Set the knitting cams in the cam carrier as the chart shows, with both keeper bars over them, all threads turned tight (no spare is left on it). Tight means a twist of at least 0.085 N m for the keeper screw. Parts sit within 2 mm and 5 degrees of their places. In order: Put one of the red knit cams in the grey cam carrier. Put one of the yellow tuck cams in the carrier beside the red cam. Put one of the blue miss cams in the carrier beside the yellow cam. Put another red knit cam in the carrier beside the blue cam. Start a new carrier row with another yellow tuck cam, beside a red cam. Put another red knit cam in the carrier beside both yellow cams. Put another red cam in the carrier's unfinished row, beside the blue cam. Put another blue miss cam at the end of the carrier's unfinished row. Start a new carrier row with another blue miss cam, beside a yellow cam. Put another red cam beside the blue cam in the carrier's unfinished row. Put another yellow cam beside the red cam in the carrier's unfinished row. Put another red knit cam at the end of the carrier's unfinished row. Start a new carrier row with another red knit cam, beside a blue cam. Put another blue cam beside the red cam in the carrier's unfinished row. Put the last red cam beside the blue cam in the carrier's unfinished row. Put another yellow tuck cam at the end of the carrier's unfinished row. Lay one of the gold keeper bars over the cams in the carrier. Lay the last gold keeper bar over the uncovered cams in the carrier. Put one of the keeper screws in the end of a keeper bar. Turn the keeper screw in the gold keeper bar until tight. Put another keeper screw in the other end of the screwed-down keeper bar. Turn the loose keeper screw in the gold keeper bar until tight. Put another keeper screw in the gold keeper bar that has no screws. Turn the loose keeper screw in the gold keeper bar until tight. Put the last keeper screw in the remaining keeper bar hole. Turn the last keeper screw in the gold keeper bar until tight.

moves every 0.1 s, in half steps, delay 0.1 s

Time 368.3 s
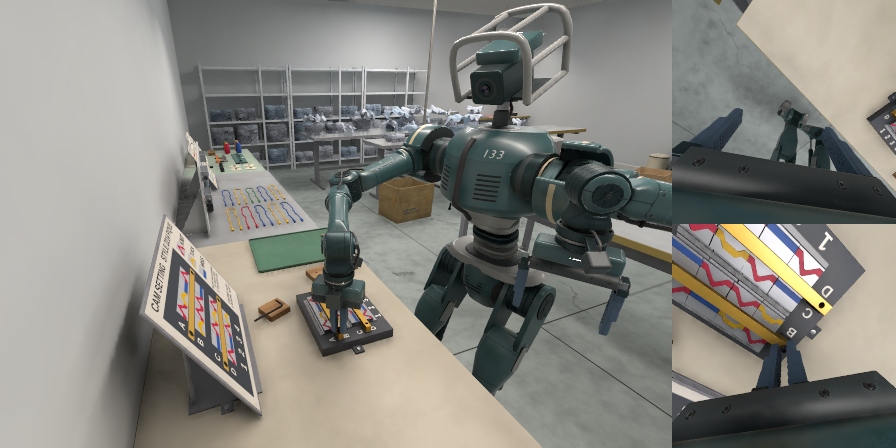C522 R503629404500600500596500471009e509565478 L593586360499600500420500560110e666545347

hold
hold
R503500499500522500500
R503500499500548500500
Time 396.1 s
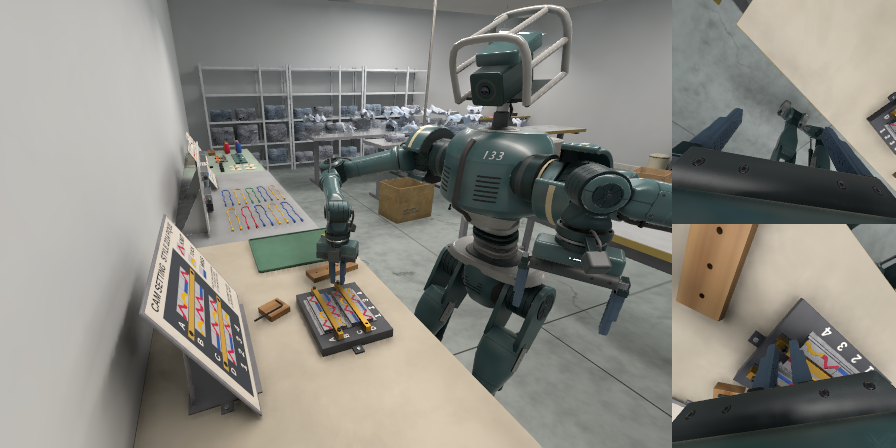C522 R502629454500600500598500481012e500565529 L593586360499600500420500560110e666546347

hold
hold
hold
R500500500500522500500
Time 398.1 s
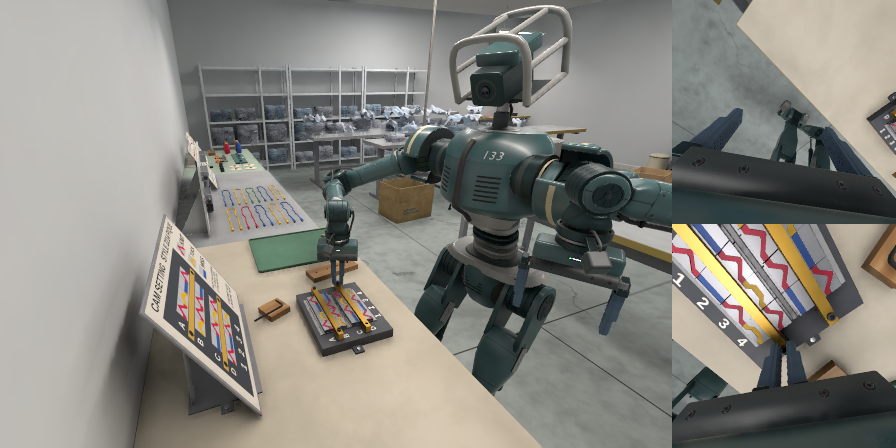C522 R502629454500600500401500517009e503576529 L593586360499600500420499560110e666546347

R499500502500620500500
R499500502500618500500
R499500502501618498500
R499500502501620498500
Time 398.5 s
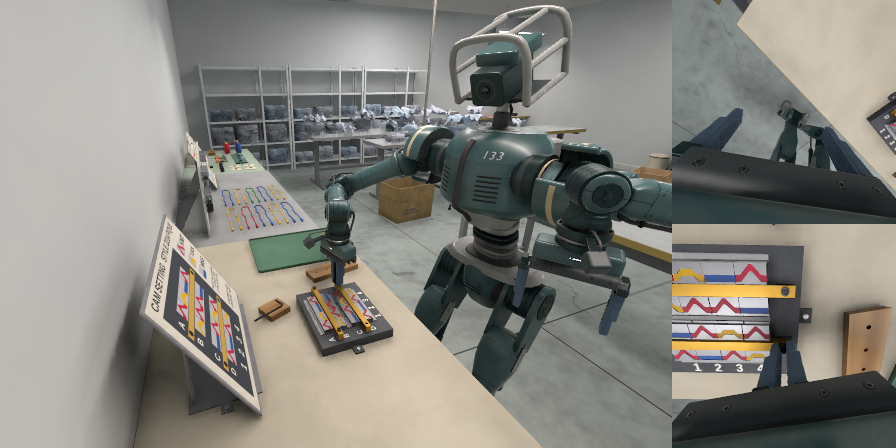C522 R502629454499600500451500587009e505580529 L593586360499600500420500560110e666546347

R499500502500620500500
R499502502500620500500
R499502502500618500500
R499502502500618500500
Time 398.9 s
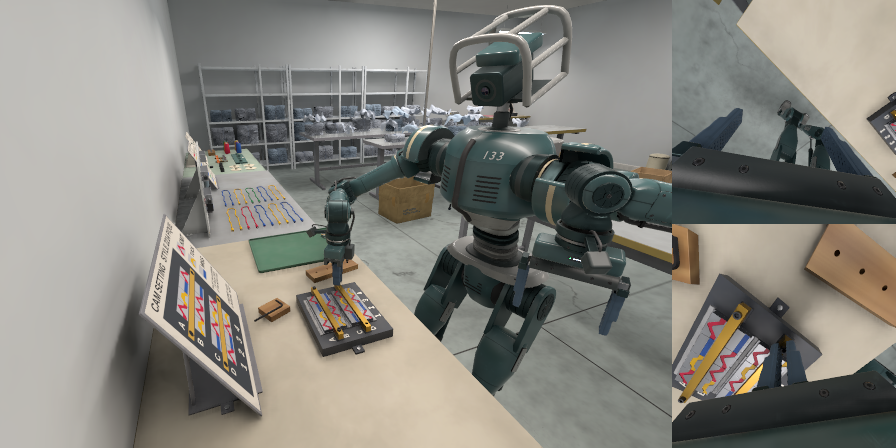C522 R502629454499600500538500592009e508585528 L593586360499600500420499560110e666546347

R497502501501614498500e510518495
R497502501501592498500
R497502501500560500510
R497500501500512500508
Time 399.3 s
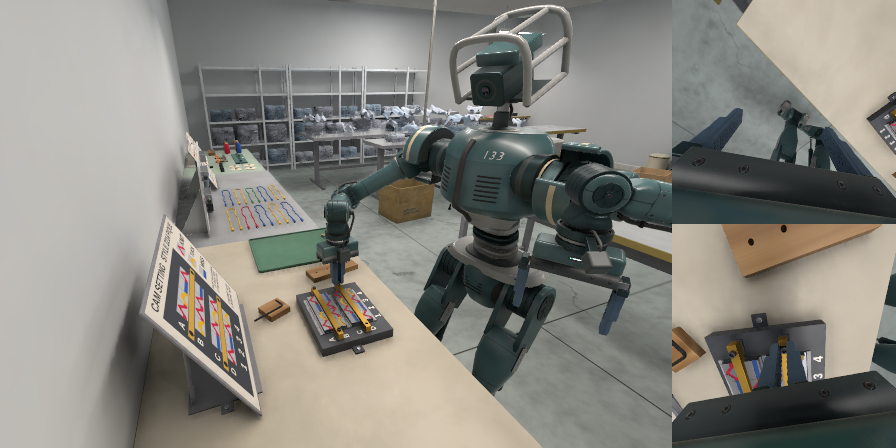C522 R503629454500600501591500542009e510589527 L593586360499600500420499560110e666546347

R497500501500464500500
R501500498500422500500
R503500499501394503500
R500500500499384502500
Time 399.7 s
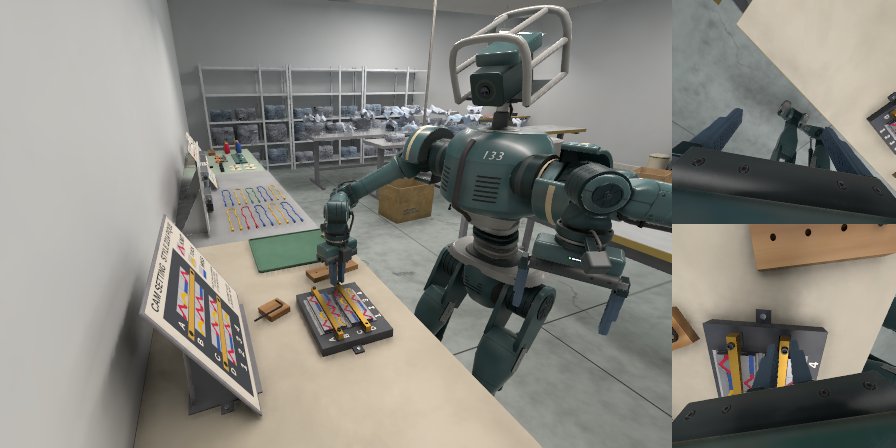C522 R502629454499600501563500578017e508587528 L593586360499600500420500560110e666546347

R500500500500380500500
R500500500500380500500
R500500500500382500500
R500500500500382500500
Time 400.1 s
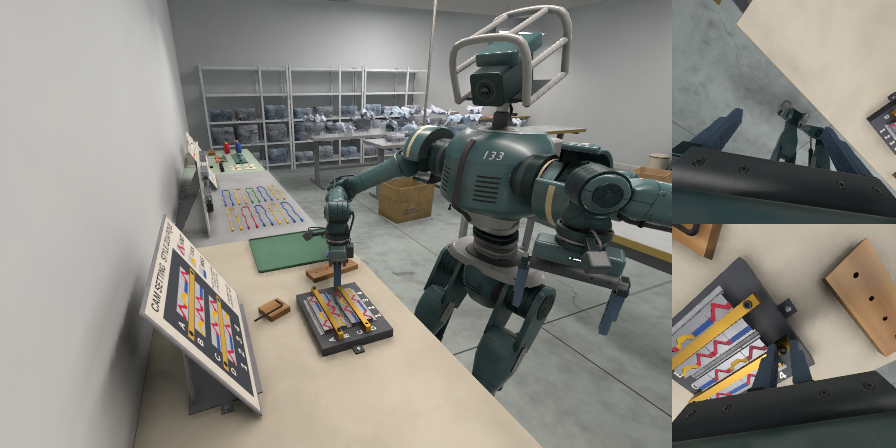C522 R502630454499600500489500599017e506583529 L593586360499600500420500560110e666546347

R500500500500380500500
R501500498500380500500
R500500500499380502500
R502500501500380500500
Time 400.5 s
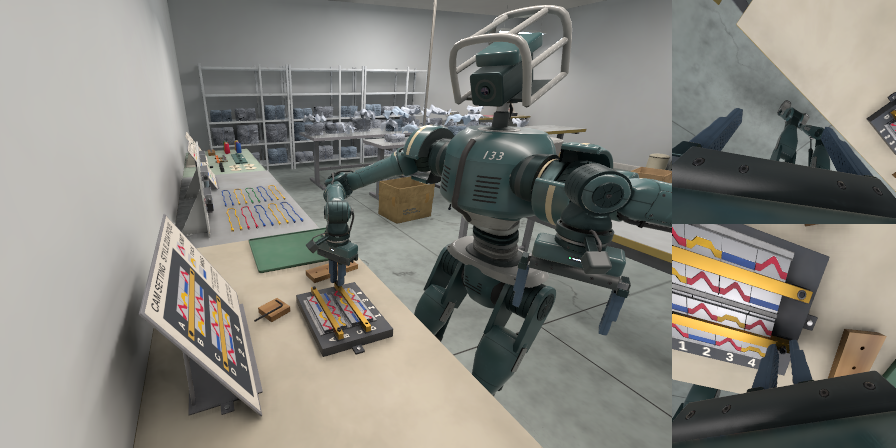C522 R502630454499600500410499544017e504577529 L593586360499600500420500560110e666546347

R502498501500382500500
R501498498500382500500
R500500500500380500500
R500500500500380500500
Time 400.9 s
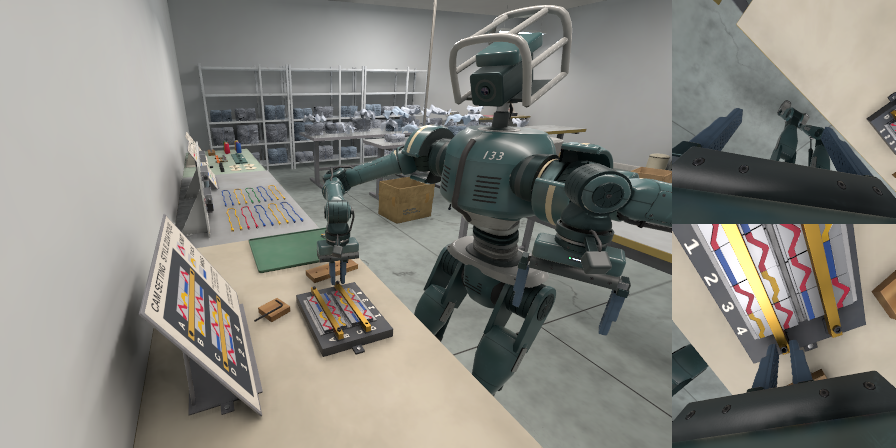C522 R502629454500600500405500467017e503574529 L593586360499600500420500560110e666546347

R500500500500382500500
R500500500500382500500
R500500500500380500500
R498500499499380502500
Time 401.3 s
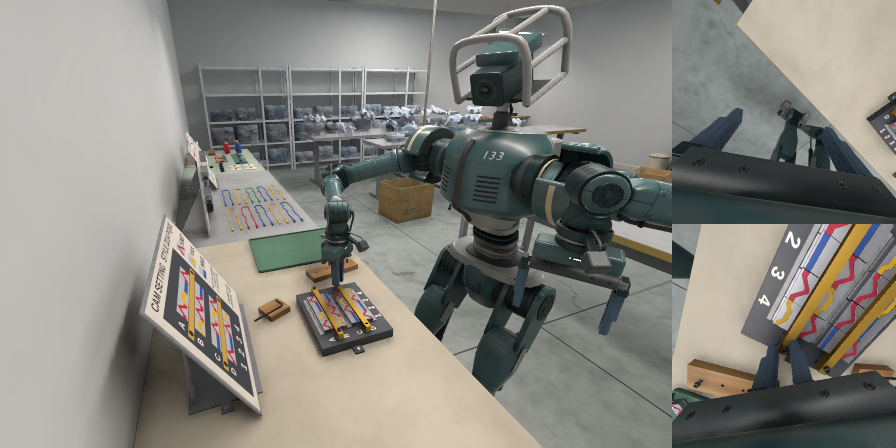C522 R502629454500600500466500406017e501571529 L593586360499600500420500560110e666546347

R500500500500380500500
R500500500500380500500
R500500500500382500500
R500500500500382500500
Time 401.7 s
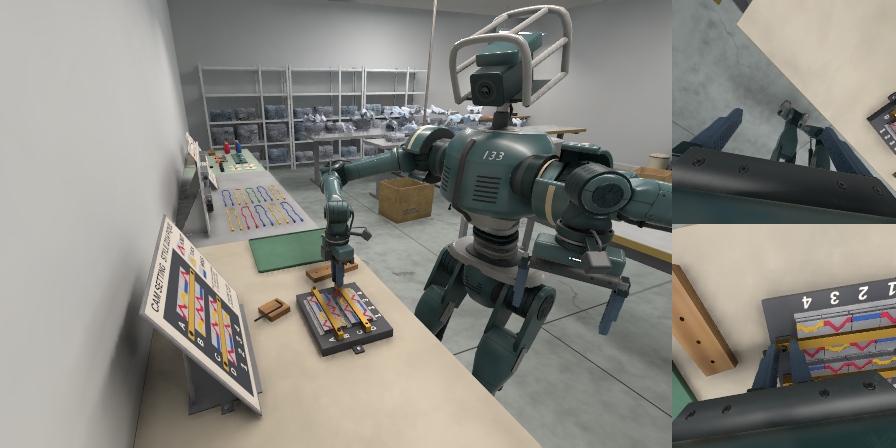C522 R502630454500600500553500415017e500568529 L593586360499600500420500560110e666546347

R500500500500386500500
R500500500500408500500
R500500500499436502483
R500500500499468502500
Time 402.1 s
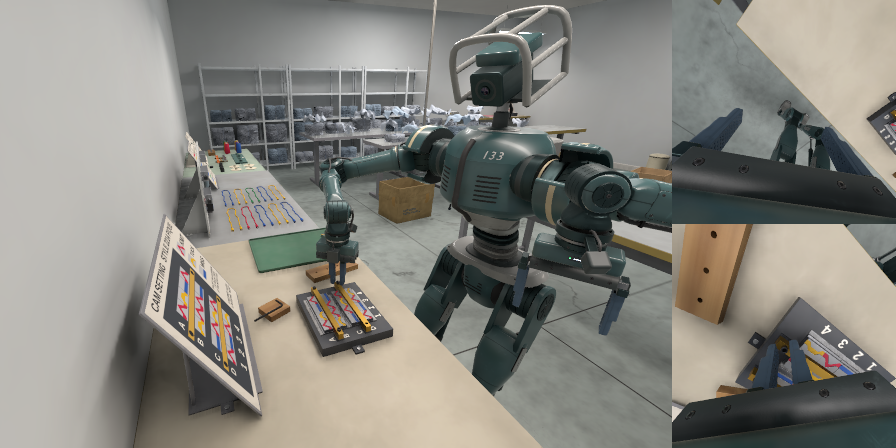C522 R502629454500600501597500474017e500565529 L593586360499600500420500560110e666546347

R500500500500490500500
hold
hold
hold
R500500500500522500500
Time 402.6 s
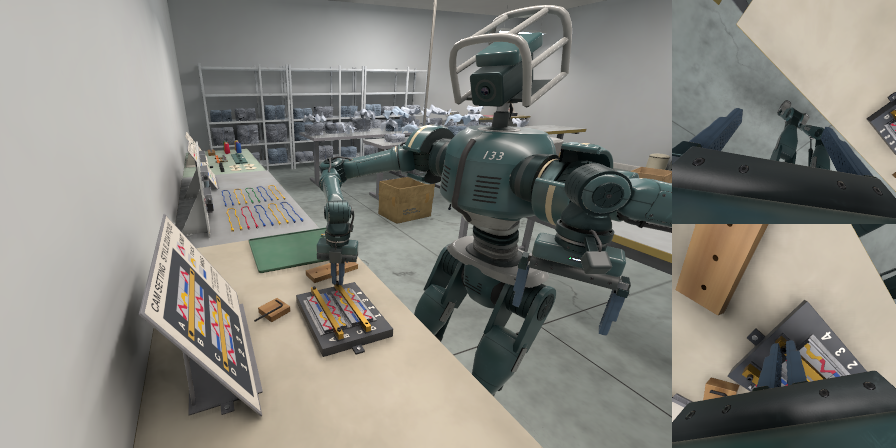C522 R502630454500600500599500483009e500565529 L593586360499600500420500560110e666546347

R500500500500548500500
R500500500500580500500
R500500500500606500500
R500500500500616500500e502506501
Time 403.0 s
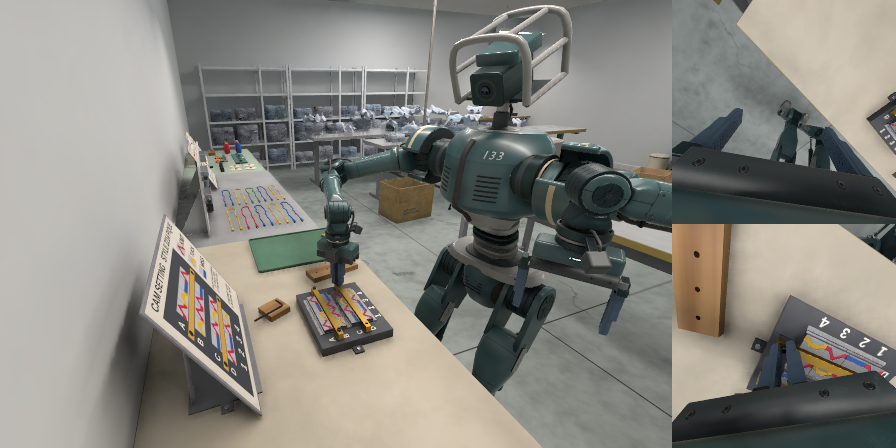C522 R502630454500600501581501442009e500566529 L593586360499600500420500560110e666546347

R500500500500618500500
R498500499501620498500
R497500501501620498500
R497500501500620500500
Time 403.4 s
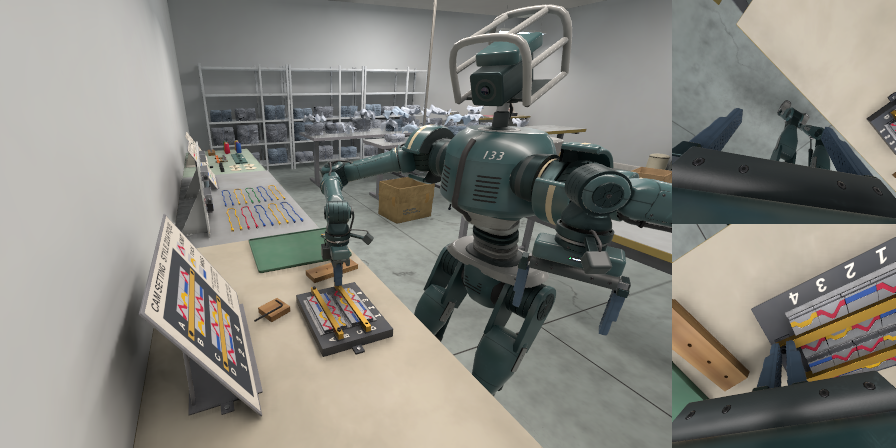C522 R502630454500600501506501400009e501568529 L593586360499600500420500560110e666546347

R497498501499620502500
R497498501499620502500
R497498501500618500500
R497498501500618500500
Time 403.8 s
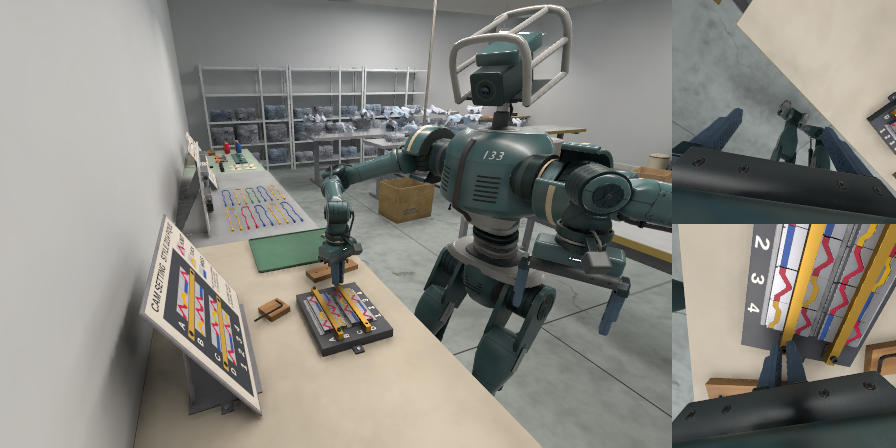C522 R502630454500600500425500433009e502572529 L593586360499600500420500560110e666546347

R497498501500620500500
R497498501500620500500
R497498501500620500500
R499498502500620500500
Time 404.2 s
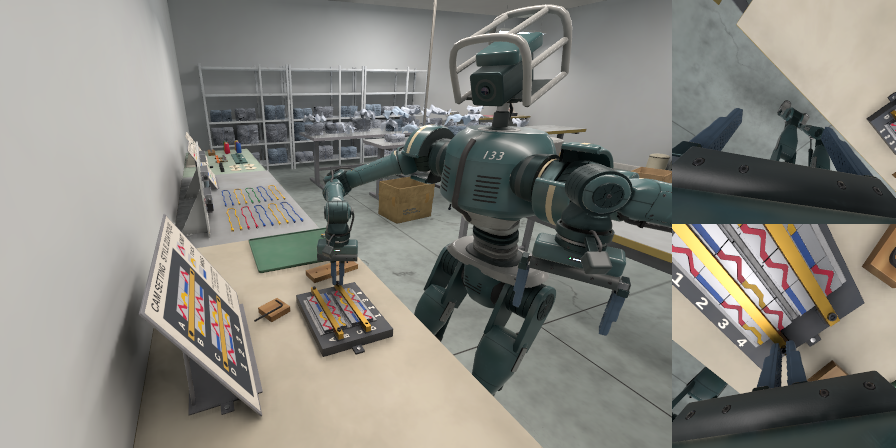C522 R502630454500600500401500517009e503576529 L593586360499600500420499560110e666546347

R499498502502618501500
R499498502502618501500
R499498502500620500500
R499498502500620500500
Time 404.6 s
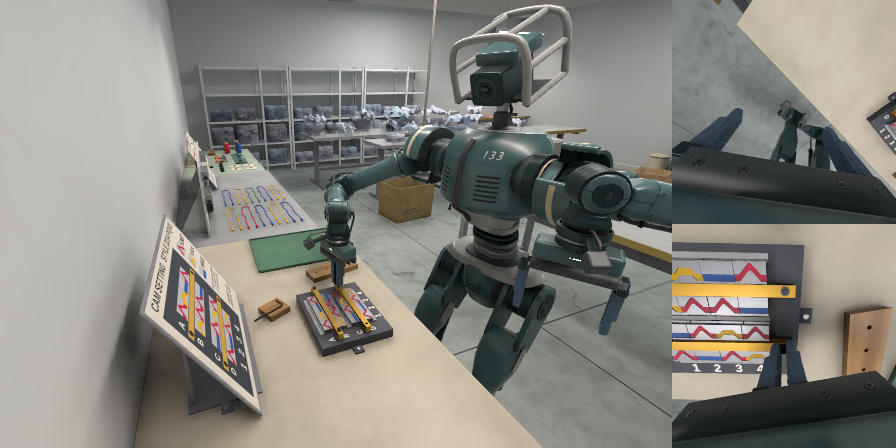C522 R502630454499600500451499587009e505580529 L593586359499600500420500560110e666546347

R499498502500620500500
R499498502500620500500
R497498501500618500500
R497498501500618500500e509518497
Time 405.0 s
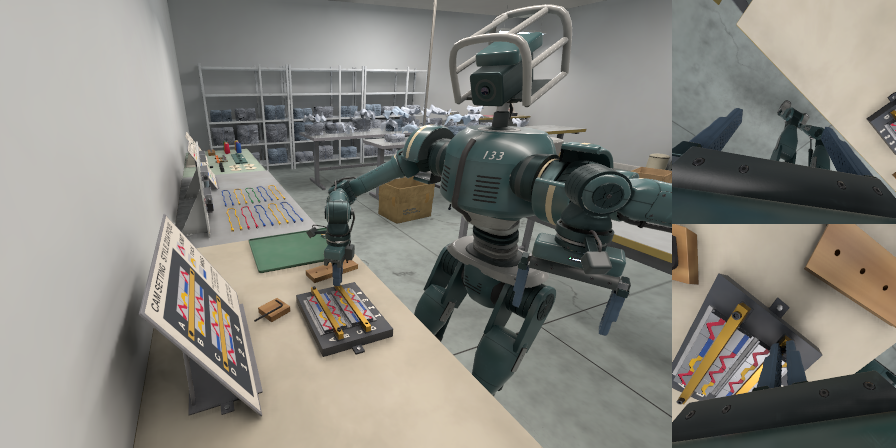C522 R502630454499600501538500592009e507585528 L593586359499600500420500560110e666546347

R497498501500614500500
R497498501500592500500
R497498501500560500510
R497498501500512500508
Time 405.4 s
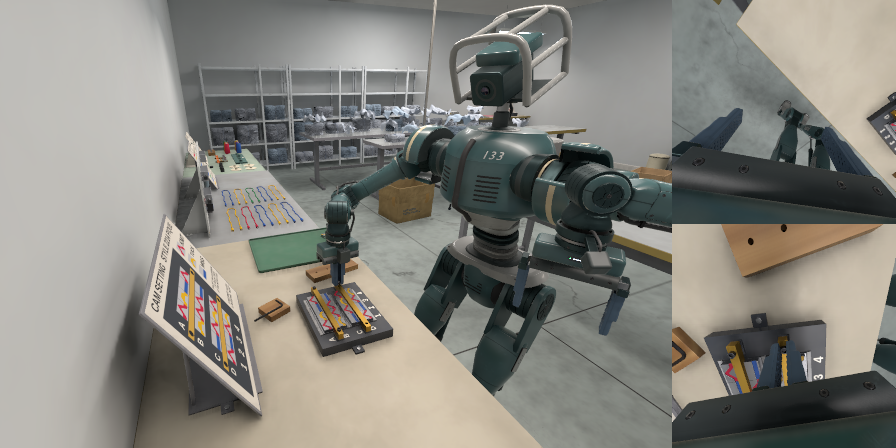C522 R503630454500600501591500542009e510589527 L593586360499600500420499560110e666546347

R500498500500464500500
R500500500500422500500
R500500500500394500500
R500500500500382500500
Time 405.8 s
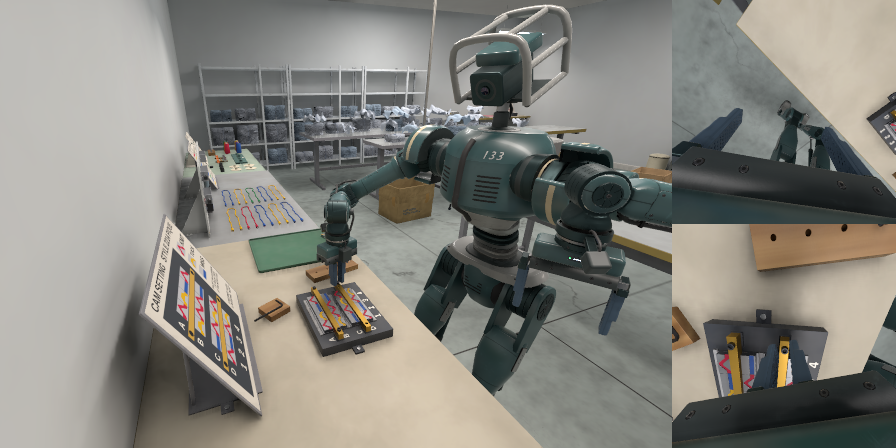C522 R502629454499600501571500571017e509588528 L593586360499600500420500560110e666546347

R503500499500380500500
R502500501500382500500
R500500500500382500500
R500498500499380502500
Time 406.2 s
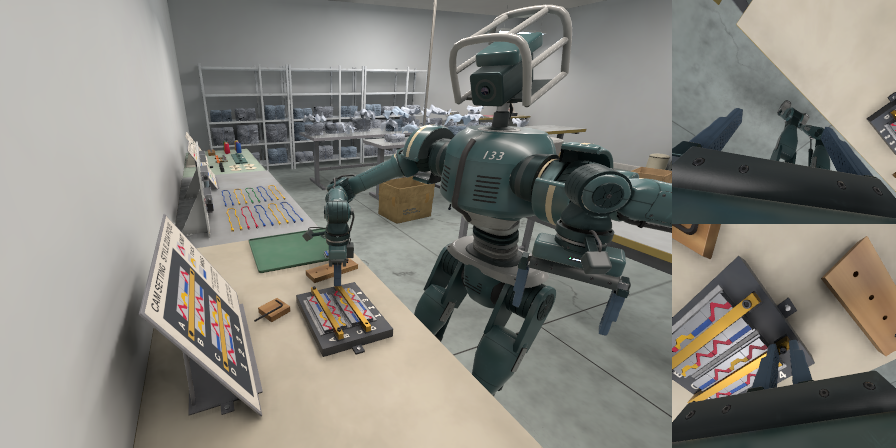C522 R502629454500600501489499599017e506583529 L593586360499600500420500560110e666546347

R500498500499380502500
R500500500500380500500
R500500500500382500500
R501500498500382500500
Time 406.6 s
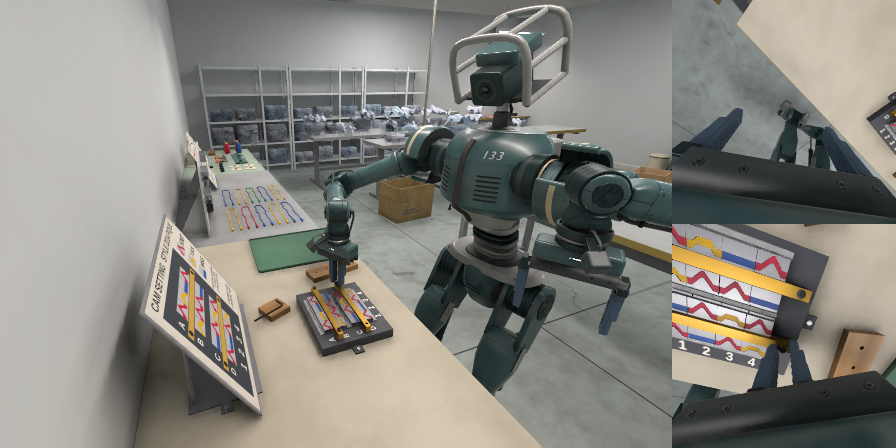C522 R502629454499600500415499553017e504578529 L593586360499600500420500560110e666546347

R500500500500380500500
R500500500500380500500
R500500500500382500500
R500498500500382500500
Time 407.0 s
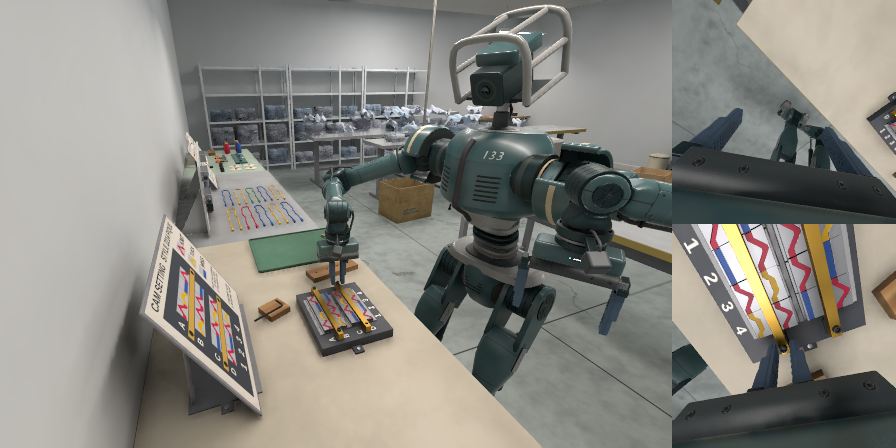C522 R502629454500600500410500457017e502573529 L593586360499600500420500560110e666546347

R500500500500380500500
R500500500499380502500
R500500500499380502500
R500498500500380500500
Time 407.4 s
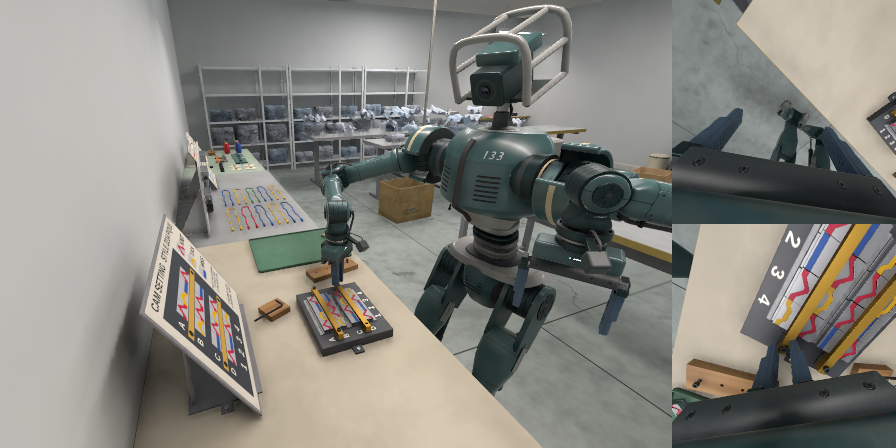C522 R502629454499600500467500406017e501571529 L593586360499600500420500560110e666546347

R500500500502382501500
R500500500500382500500
R500500500500380500500
R500500500500380500500
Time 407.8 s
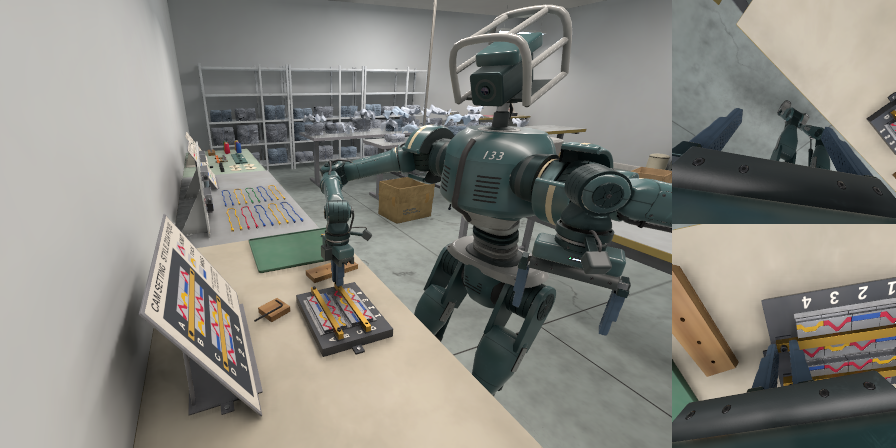C522 R502629454500600500553500415017e500568529 L593586360499600500420500560110e666546347

R500500500500386500500
R500500500500410500500
R500498500502438501483
R500500500502466501500
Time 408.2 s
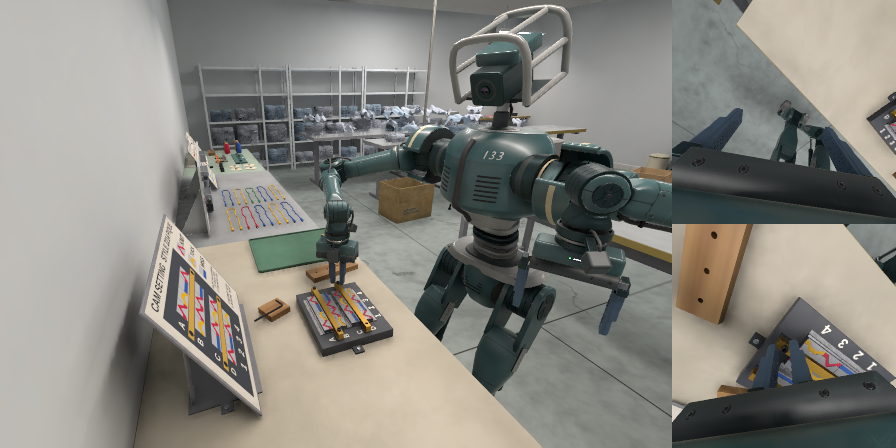C522 R502629454500600501597500474017e500565529 L593586360499600500420500560110e666546347

R500500500
hold
hold
hold
R500500500500522500500
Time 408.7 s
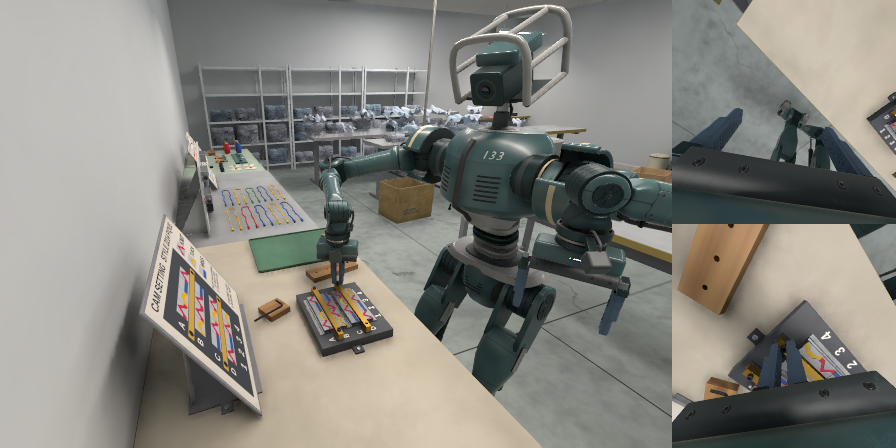C522 R502629454500600501599500483009e500565528 L593586360499600500420500560110e666546347

R500500500500548500500
R500500500500580500500
R500500500500606500500
R500500500500616500500e501504503
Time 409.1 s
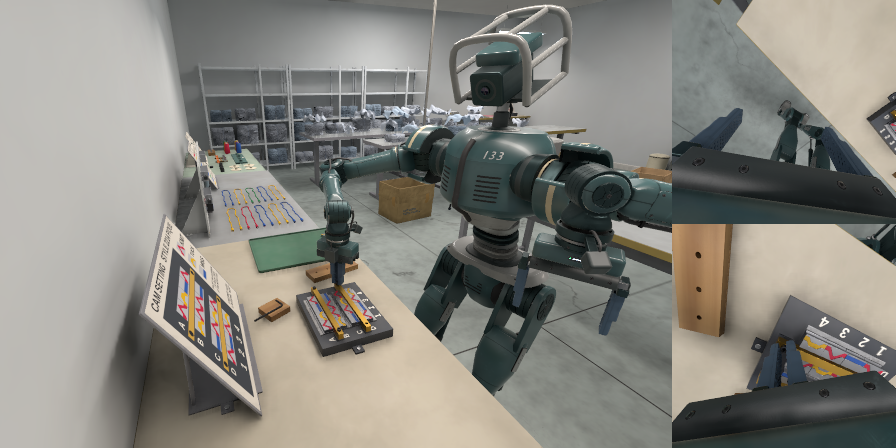C522 R502629454500600501581501442009e500566528 L593586360499600500420500560110e666546347

R500500500500618500500
R499500502500620500500
R499500502500620500500
R497500501500620500500
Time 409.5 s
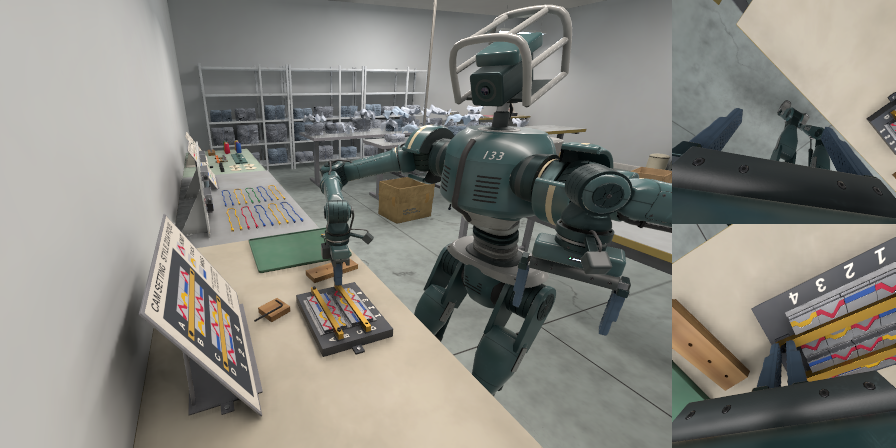C522 R502629454500600501506501400009e500568529 L593586360499600500420500560110e666546347

R497500501500620500500
R497500501500618500500
R497500501500618500500
R497500501500620500500
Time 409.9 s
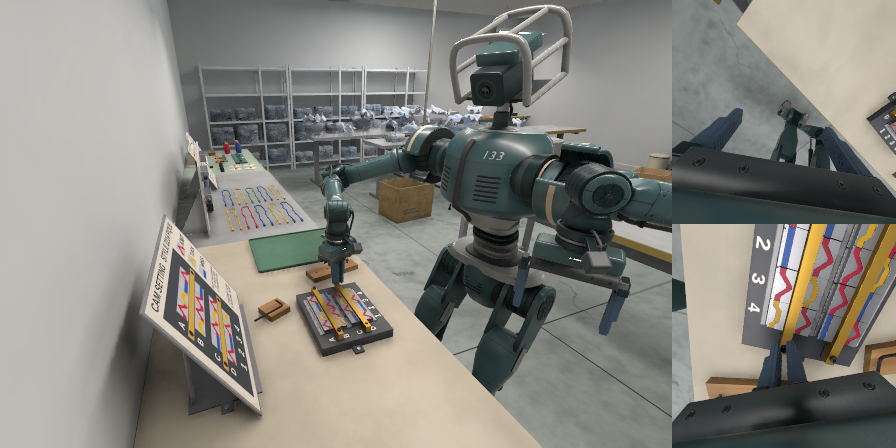C522 R502629454500600500426500433009e502571529 L593586360499600500420499560110e666546347

R497500501500620500500
R497500501500620500500
R499500502502620501500
R497500501502620501500
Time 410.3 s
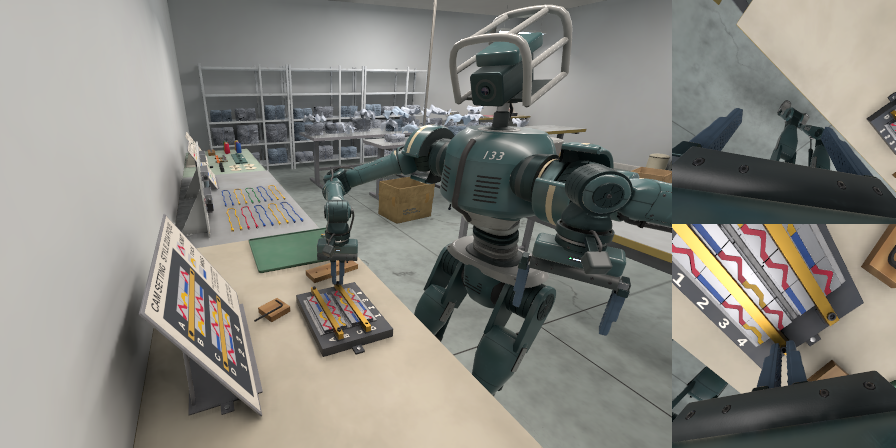C522 R502629454500600500404500528009e503576529 L593586360499600500420499560110e666546347

R499500502500618500500
R497500501500618500500
R497500501500620500500
R497500501500620500500
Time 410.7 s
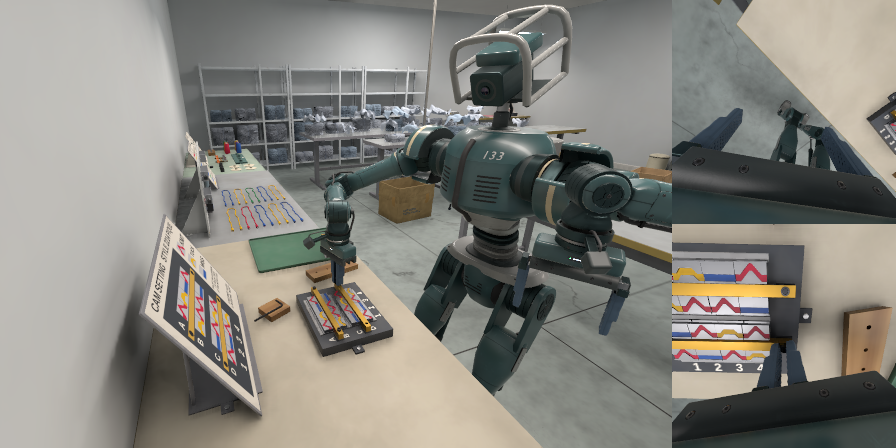C522 R502629454500600500451500587009e505579529 L593586360499600500420499560110e666546347

R497500501500620500500
R497500501500620500500
R497500501500620500500
R497502501500618500500
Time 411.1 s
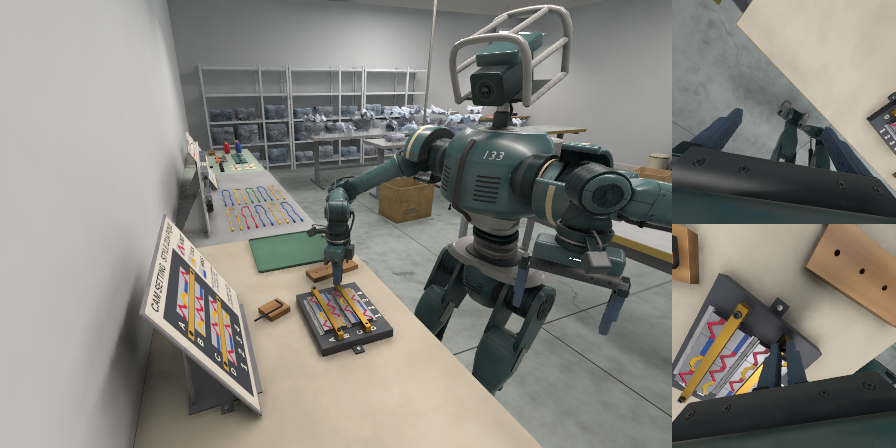C522 R502629454499600500538500592009e507584529 L593586360499600500420499560110e666546347

R497502501500614500500
R497502501500592500500
R497500501500560500510
R497500501500512500508
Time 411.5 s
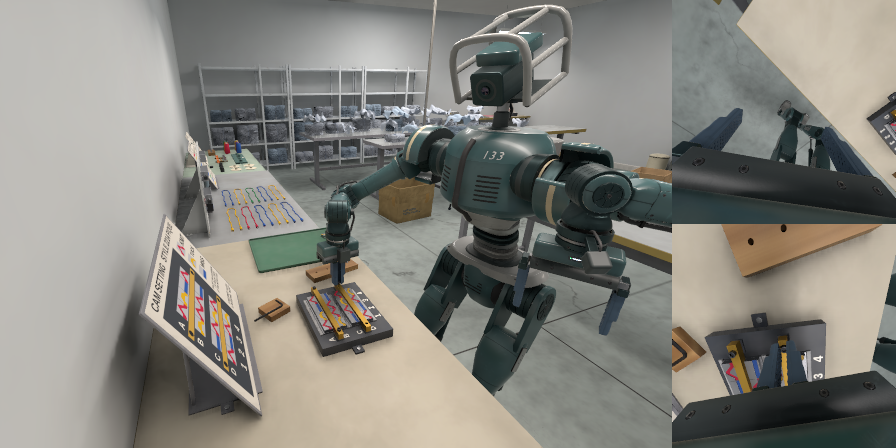C522 R503629454499600500591500542009e510589527 L593586360499600500420499560110e666546347

R500502500500464500500
R500500500502422501500
R500500500502394501500
R500500500500382500500
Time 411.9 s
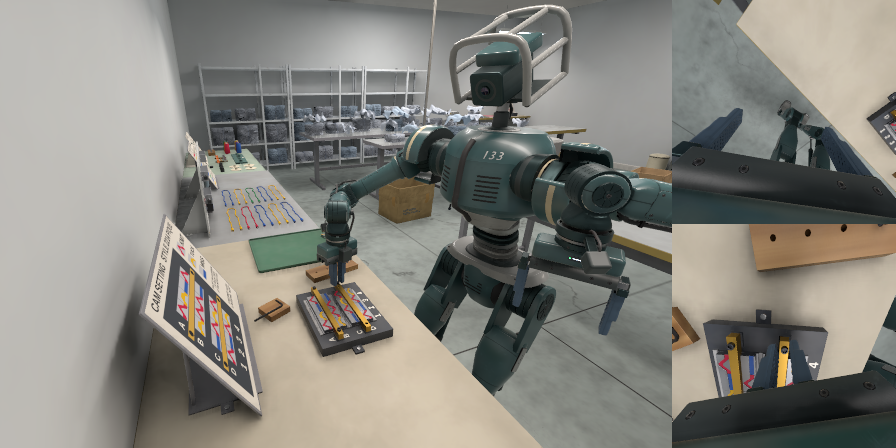C522 R502630454499600501563500578017e508586528 L593586360499600500420500560110e666546347

R501500498500380500500
R500500500500380500500
R502500501500382500500
R500500500500382500500
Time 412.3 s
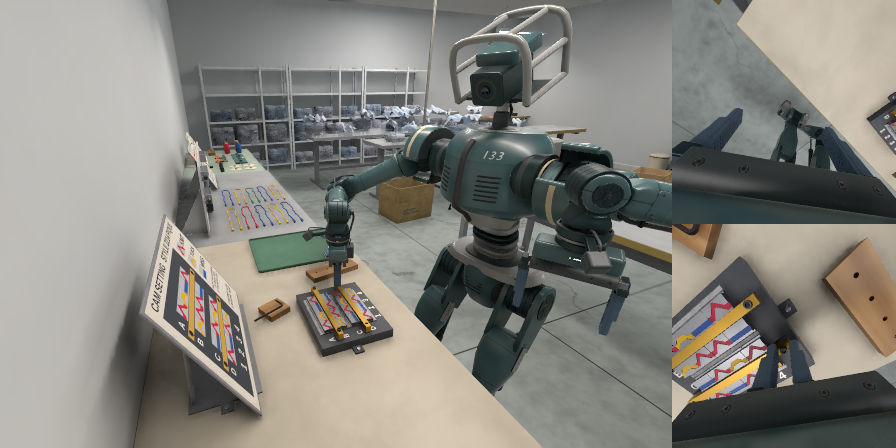C522 R502630454499600501489499599017e506582529 L593586360499600500420500560110e666546347

R500498500500380500500
R500500500500380500500
R500500500500382500500
R501500498500382500500
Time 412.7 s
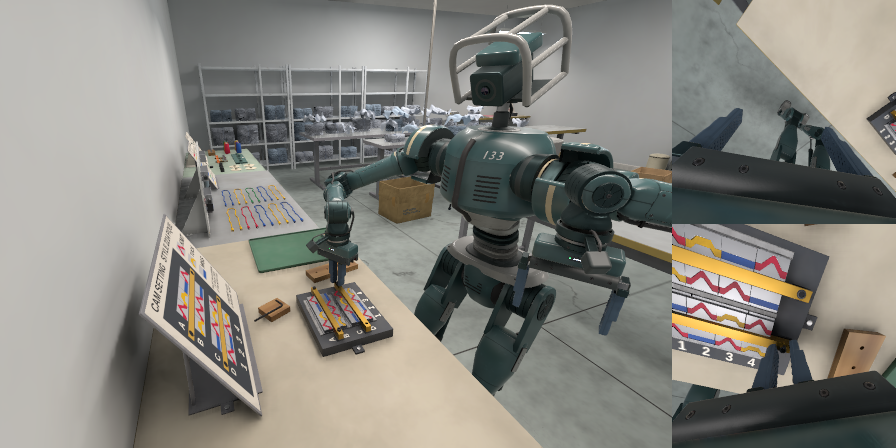C522 R502630454499600501415499553017e504578529 L593586360499600500420500560110e666546347

R500500500500380500500
R500500500500380500500
R500500500500380500500
R500500500500380500500
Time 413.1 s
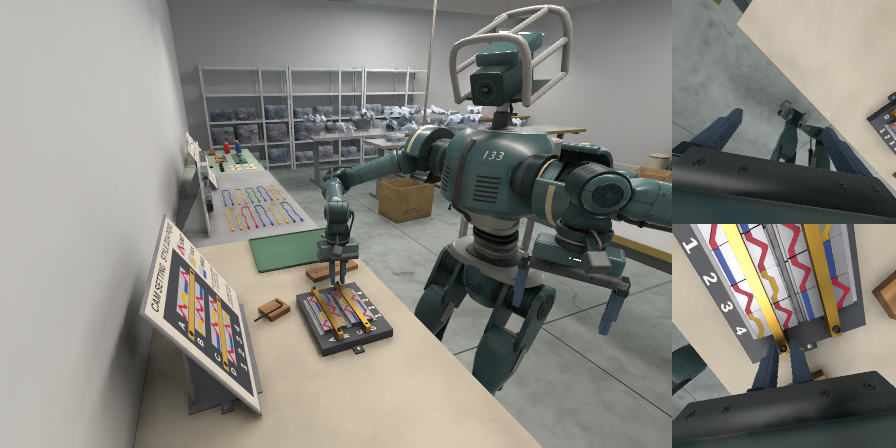C522 R502630454500600501406500467017e503574529 L593586360499600500420500560110e666546347

R500500500500382500500
R500498500500382500500
R500500500500380500500
R500500500500380500500
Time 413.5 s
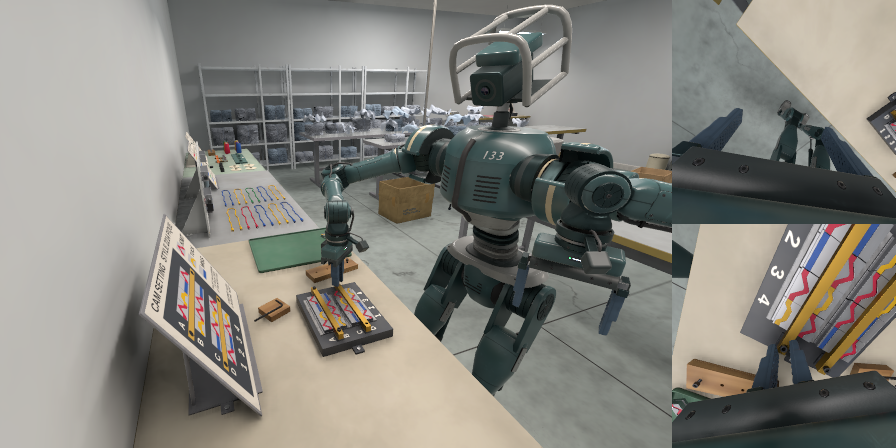C522 R502629454500600500467500406017e501571529 L593586360499600500420500560110e666546347

R500500500500382500500
R500500500500382500500
R500500500500380500500
R500500500500380500500
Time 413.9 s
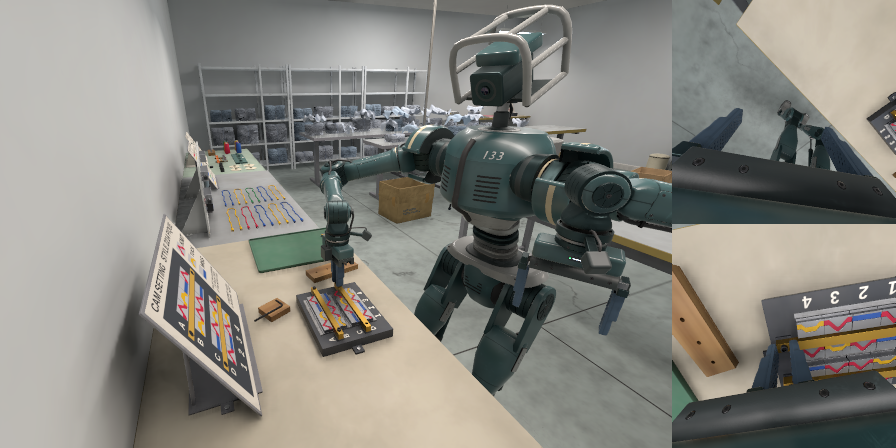C522 R502630454500600501553501415017e500568529 L593586360499600500420500560110e666546347

R500500500500386500500
R500500500500408500500
R500500500500436500483
R500500500500468500500
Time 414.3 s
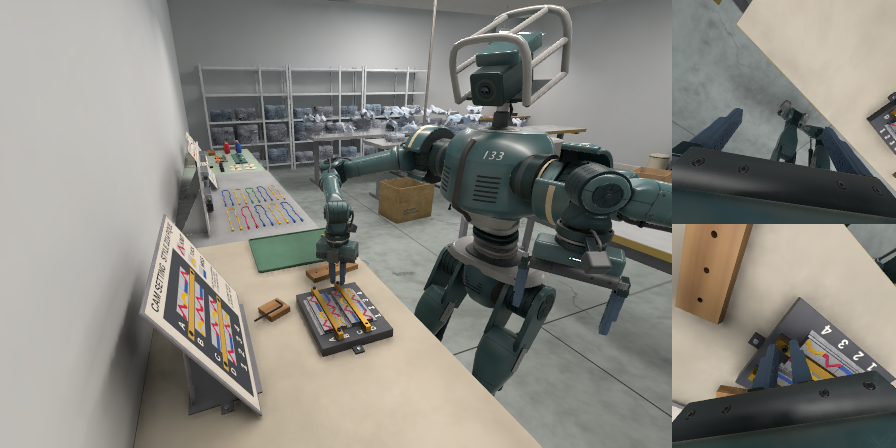C522 R502630454500600501597500475017e500565528 L593586360499600500420500560110e666546347

hold
hold
R500500500499500502500
hold
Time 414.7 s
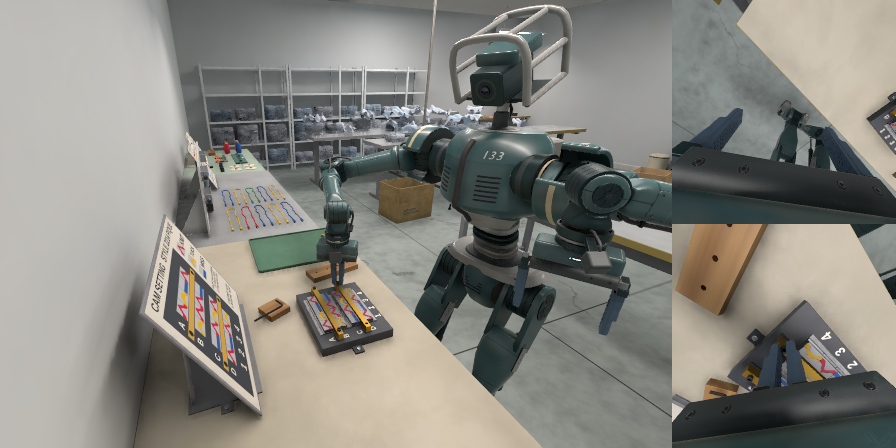C522 R502630454500600501599500483008e500565528 L593586360499600500420500560110e666546347

hold
R500500500500522500500
R500500500500550500500
R500500500500580500500e500502500
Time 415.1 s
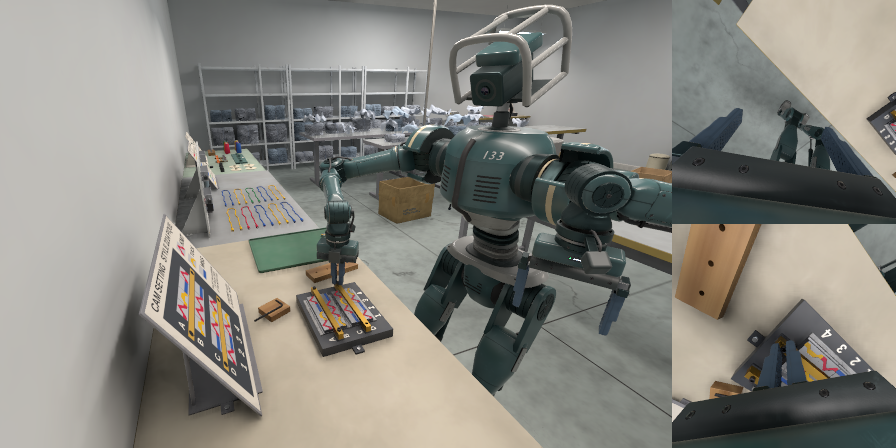C522 R502630454500600500594501466008e500566529 L593586360499600500420500560110e666546347

R500500500500604500500
R500498500501616498500
R498498499501618498500
R498498499500620500500
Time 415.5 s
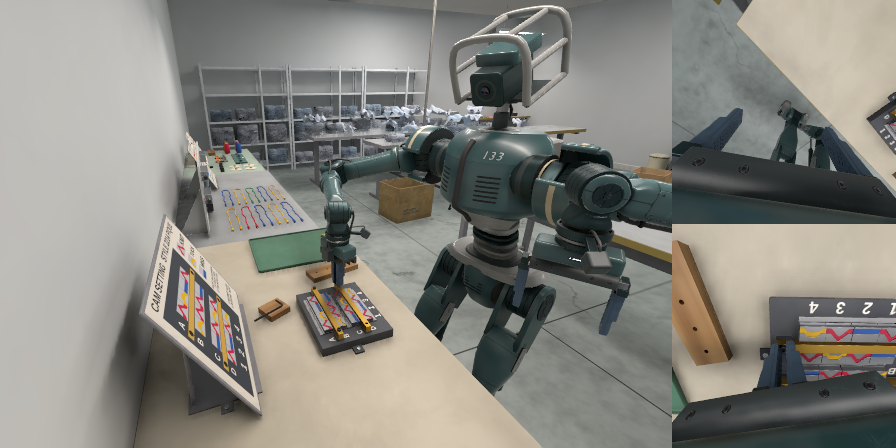C522 R502630454500600501539501408008e500567529 L593586360499600500420500560110e666546347

R497498501499620502500
R497498501500620500500
R497498501500620500500
R497498501500620500500
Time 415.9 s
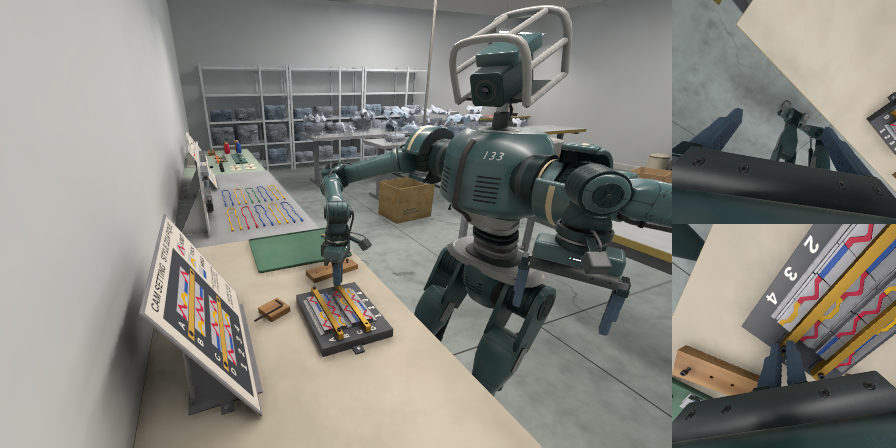C522 R502630454500600501462501408008e501570529 L593586359499600500420499560110e666546347

R497498501499618502500
R497498501500618500500
R497498501500620500500
R499498502500620500500
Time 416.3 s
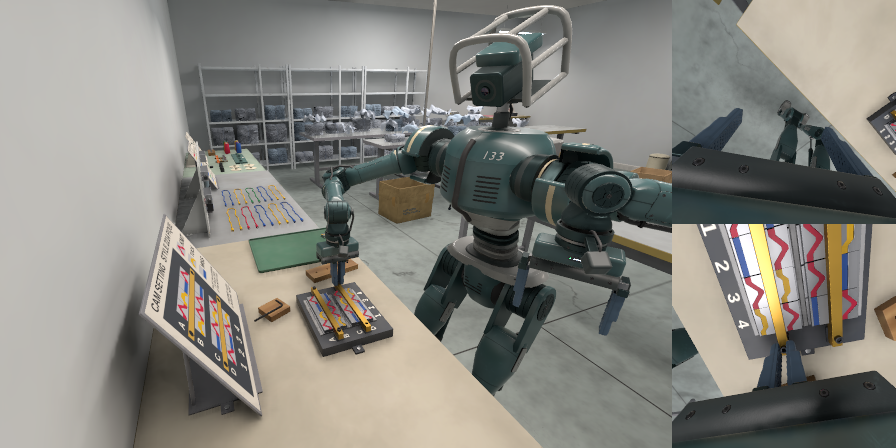C522 R502630454500600500401500483009e503575529 L593586360499600500420500560110e666546347

R499498502500614500500
R500500500500470500500
hold
hold
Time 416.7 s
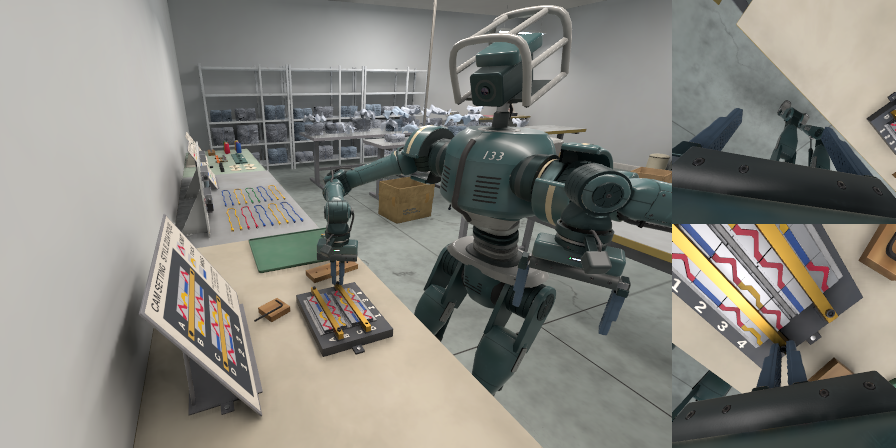C522 R502630454500600500400500500009e503576530 L593586360499600500420500560110e666546347

hold
hold
R500500500500500500510
R500500500500500500505
hold
